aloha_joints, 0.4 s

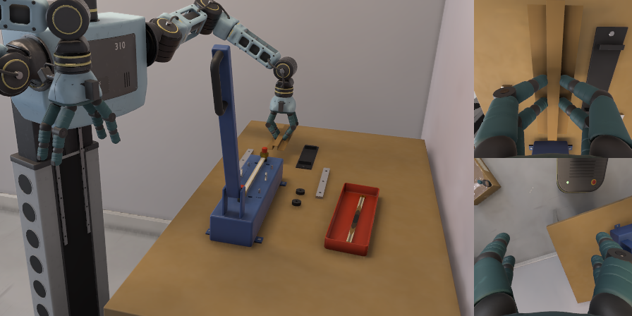R joints -3 120 24 132 -55 84 137, 329 -260 305, 0 0 -100, 0 100 0, 112, tips 19 -66 131, 19 66 131, -19 66 131, -19 -66 131. L joints 58 111 -89 96 -81 60 3, 261 606 65, 1 0 -100, 94 33 1, 12, tips 18 15 130, 19 -13 130, -19 -14 130, -19 14 130. Torso joints 708. Base. Camera 1034 -813 640, -51 77 -38, 82 57 3
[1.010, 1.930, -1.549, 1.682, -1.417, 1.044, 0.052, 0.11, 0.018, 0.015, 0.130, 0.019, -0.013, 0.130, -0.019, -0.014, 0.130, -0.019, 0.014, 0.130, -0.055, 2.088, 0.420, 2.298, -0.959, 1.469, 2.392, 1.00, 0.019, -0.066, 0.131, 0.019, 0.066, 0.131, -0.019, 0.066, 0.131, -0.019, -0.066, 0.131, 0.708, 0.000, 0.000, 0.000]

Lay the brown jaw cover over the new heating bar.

[1.063, 2.025, -1.365, 1.894, -1.440, 1.256, 0.211, 0.00, 0.019, 0.006, 0.127, 0.019, 0.001, 0.124, -0.019, 0.001, 0.124, -0.019, -0.001, 0.124, -0.056, 2.088, 0.420, 2.298, -0.960, 1.468, 2.392, 1.00, 0.019, -0.066, 0.131, 0.019, 0.066, 0.131, -0.019, 0.066, 0.131, -0.019, -0.066, 0.131, 0.708, 0.000, 0.000, 0.000]
